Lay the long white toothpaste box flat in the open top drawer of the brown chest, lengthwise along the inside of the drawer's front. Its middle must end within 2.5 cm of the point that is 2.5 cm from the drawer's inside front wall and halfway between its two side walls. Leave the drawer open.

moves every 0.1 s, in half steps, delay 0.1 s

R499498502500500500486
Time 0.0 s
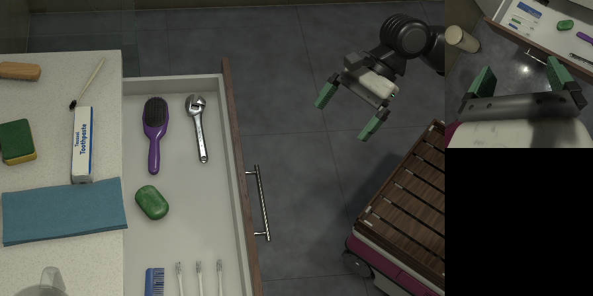C555 R560722423447567448429500571094e609698448

R486500505502498501500
R463506509506496502500
R436512514509492504500
R419516518511490505500
R406518519513490505500
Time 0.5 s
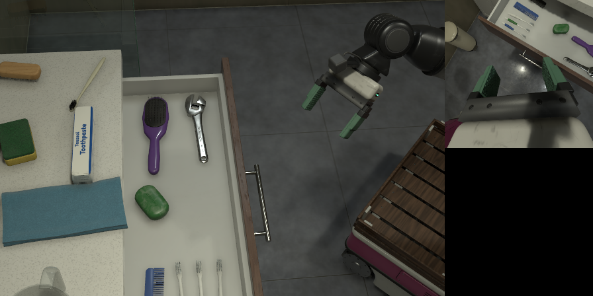C555 R551725425448568449427495568080e602699448

R398518519515490506500
R396520520515488506500
R395520522515488506500
R395520522515488506500
R393520522517488506500
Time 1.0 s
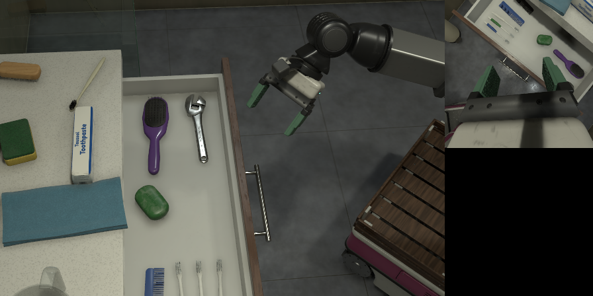C555 R525730430449572452421484559080e577701451

R393520522515486504500
R396518520514484504500
R397520521508482502500
R398520519504478501500
R396518519501474498500
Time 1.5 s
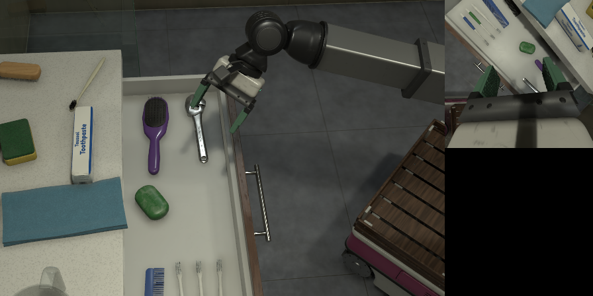C555 R499736434454575453414475545080e548704454

R396516519499472498500
R396514520499472498500
R398512519499470498500
R398512519499470496500
R396514519499472496500
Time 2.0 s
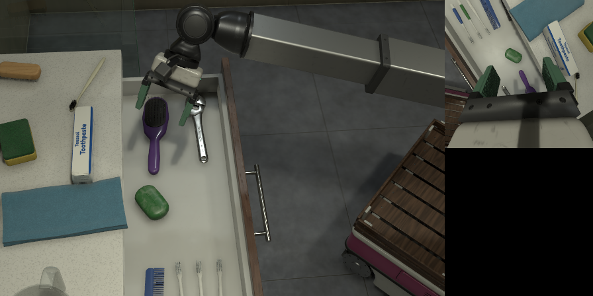C555 R470740439471576442404478520080e509708464

R396514519499472498500
R398512519499472498500
R404510521499472498500
R413510519499476498500
R430508515499480498500
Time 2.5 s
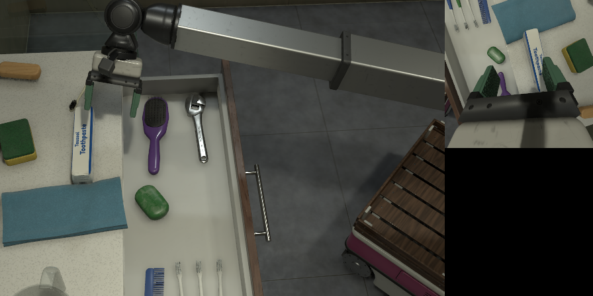C555 R447744443486576437402481499080e481710469

R448506511501486498500
R467502506501490498500
R483500504
hold
R499496502
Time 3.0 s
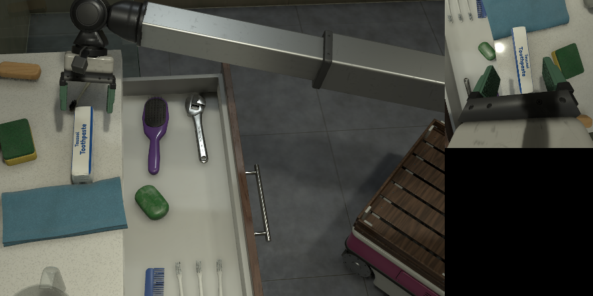C555 R436745444493577436402482489080e464712472

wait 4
R501496502
R501494502
hold
hold
R501496502
hold
hold
R497510495502500499500
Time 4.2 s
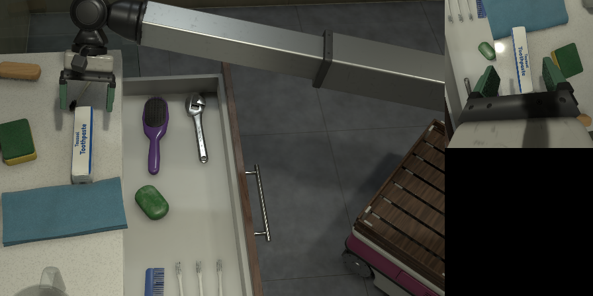C555 R436745445493577436402482489080e464711472

R491532485505500495500
R488552476508502492500
R486564474509502490500
R490566475508502494500
R493564478505500495500
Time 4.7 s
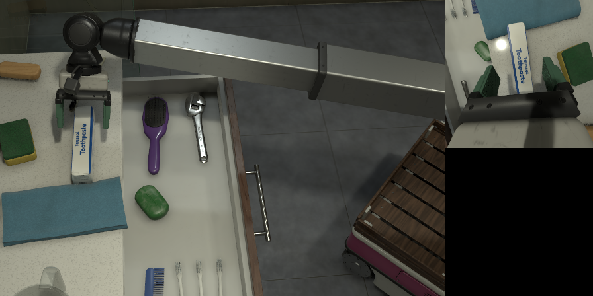C555 R434756440497580440401488490080e461718467

R500552485
R501540490
R501524496
R501508498
R499498502
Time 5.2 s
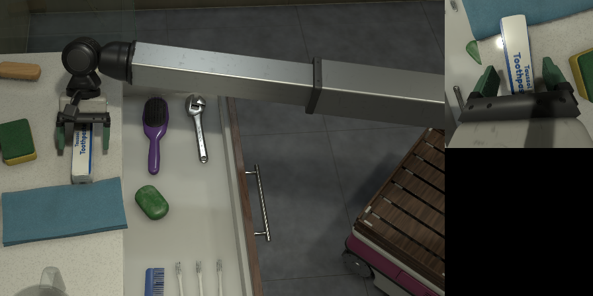C555 R433768436498581442401490489080e459730462

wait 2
R502496501500500500460
R502496501500500500460
R501496502500500500460
R501498502500500500482
hold
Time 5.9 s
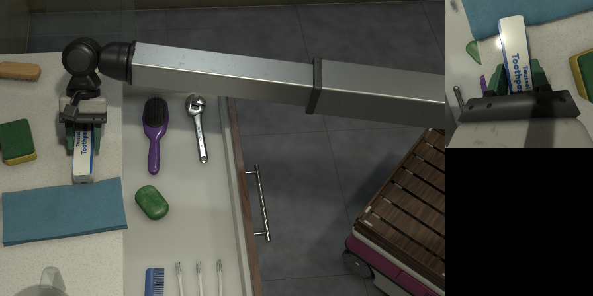C555 R433767436498581442401490489043e459730462

hold
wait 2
R500492500
R500476500
R502454501
R513430499
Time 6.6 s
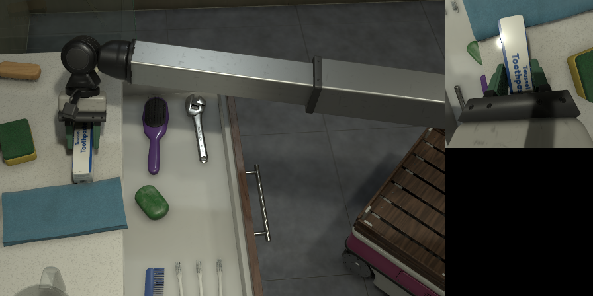C555 R433765436498581442401490489042e459729462

R529424493
R560442483501500498500
R589470474500500494500
R607490468500502494500
R610494467500500494500
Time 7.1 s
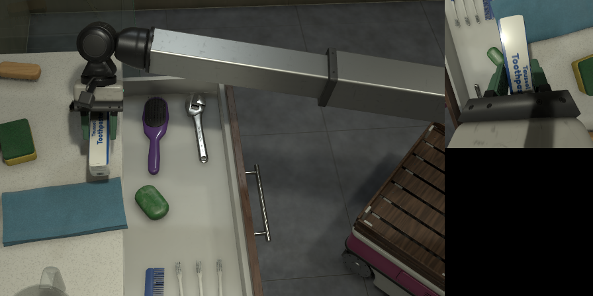C555 R449753431500582442401493490042e474717457

R610498467502500494500
R608500466500500492500
R608506466500500494500
R606516467500500494500
R603532471502500494500
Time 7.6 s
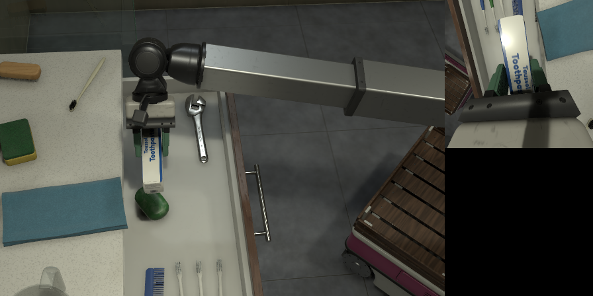C555 R476755423504582443401498490042e499719449

R593546475502500492500
R578554477500500494500
R560554483500500494500
R542544488
R526532494
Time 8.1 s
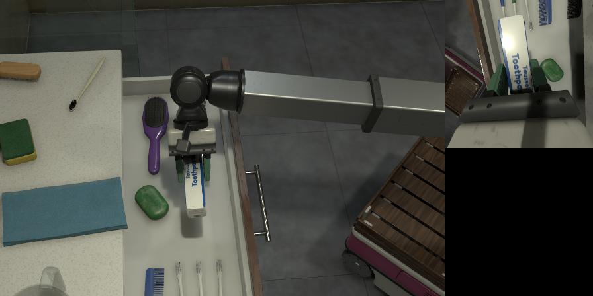C555 R494767417508582443401503490042e514729445

R515518498501500498500
R506508500
hold
R501496502
hold
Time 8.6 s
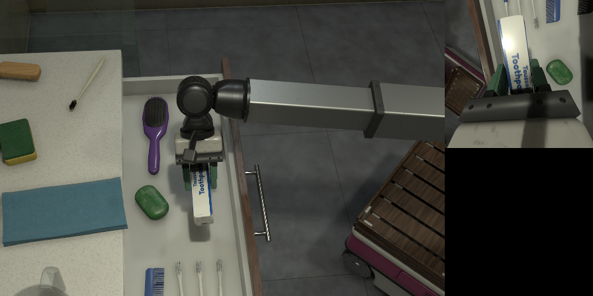C555 R496771416509582443401504490042e517733443

R501496502
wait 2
R503500503
R514518504
R526542503
R534564503501500498500
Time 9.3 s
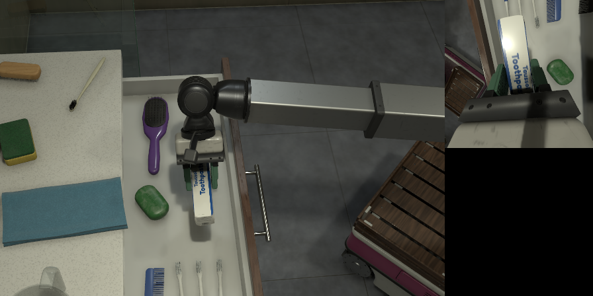C555 R497773417509582443401504490042e518735444

R536576505
R528576505501498498500
R517566505
R508552502
R506538502
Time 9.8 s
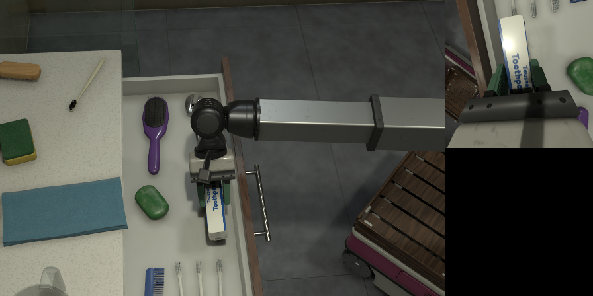C555 R504791417510582443401505490042e524751444

R504520501
hold
R499496502
hold
hold
R501498502
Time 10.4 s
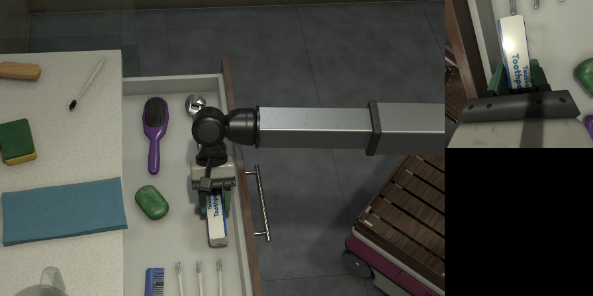C555 R505797417510582444401505490042e525756444

R501502502
R499506502
R500508500
R500508500
R501508502
